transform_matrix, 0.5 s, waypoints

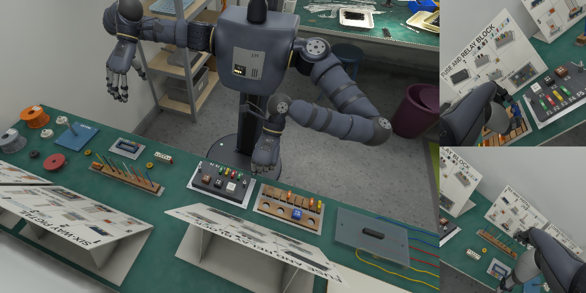R 439 -288 326, 0 0 -100, 100 0 0, 96, tips 15 -12 123, 21 106 124, 4 106 125, -13 107 122, -28 104 102. L 471 156 136, 0 0 -100, -100 1 0, 13, tips 15 -27 124, 16 -65 125, 7 -44 64, -10 -41 58, -22 -41 52. Base. Camera 905 204 796, -57 -24 -79, -37 93 -2
right matrix: 0.001 1.000 0.002 0.439 1.000 -0.001 -0.001 -0.288 -0.001 0.002 -1.000 0.326; gripper: 0.096; thumb: 0.015 -0.012 0.123; index: 0.021 0.106 0.124; middle: 0.004 0.106 0.125; ring: -0.013 0.107 0.122; little: -0.028 0.104 0.102
left matrix: -0.009 -1.000 -0.001 0.471 -1.000 0.009 0.000 0.156 0.000 0.001 -1.000 0.136; gripper: 0.013; thumb: 0.015 -0.027 0.124; index: 0.016 -0.065 0.125; middle: 0.007 -0.044 0.064; ring: -0.010 -0.041 0.058; little: -0.022 -0.041 0.052
base: 0.000 0.000 0.000

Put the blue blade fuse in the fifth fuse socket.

right matrix: 0.000 1.000 -0.001 0.439 1.000 0.000 0.000 -0.289 0.000 -0.001 -1.000 0.325
left matrix: -0.008 -1.000 -0.001 0.473 -1.000 0.008 0.002 0.036 -0.002 0.001 -1.000 0.135; gripper: 0.000; thumb: 0.017 -0.044 0.119; index: 0.018 -0.049 0.120; middle: 0.007 -0.045 0.063; ring: -0.011 -0.042 0.056; little: -0.022 -0.042 0.051
